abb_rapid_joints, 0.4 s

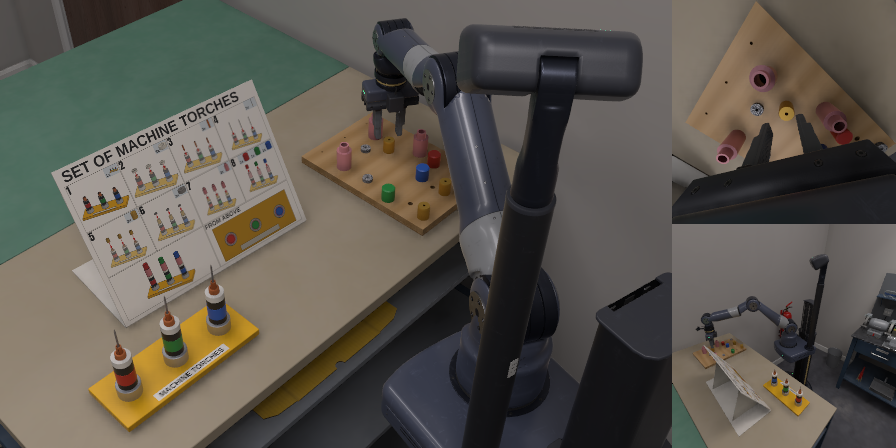R joints 18 60 42 0 78 1, 655 -197 78, 1 0 -100, -33 -94 -1, 36. Torso joints 520. Base. Camera -514 693 1147, 62 -40 -67, -54 -84 0
MoveAbsJ [18.5,60.3,41.6,0.4,77.6,0.8], vmax, fine, tool0;
g_MoveTo 36.1;
Set_torso [519.9];
Set_base [0.0,0.0,0.0];

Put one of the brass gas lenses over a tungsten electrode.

MoveAbsJ [19.0,61.9,40.2,0.2,77.2,0.2], vmax, fine, tool0;
Set_base [0.0,-0.1,0.0];
